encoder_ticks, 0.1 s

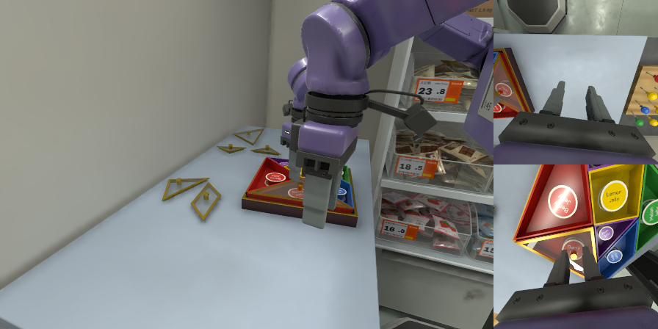R joints 119 -13 47 73 120 70 81, 488 88 79, 0 -1 -100, -65 -76 1, 27. L joints 167 50 5 120 -38 -75 40, 420 341 152, 0 0 -100, 18 98 0, 41. Torso joints 726. Base. Camera 402 675 355, 32 -86 -40, -93 -36 1
3407,1900,2578,2884,3413,2842,2971,27,3949,2621,2107,3417,1613,1198,2504,41,726,0,0,2048

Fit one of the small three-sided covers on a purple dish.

3453,2003,2560,2976,3406,2828,2969,27,3948,2620,2108,3416,1613,1198,2505,41,726,0,0,2048
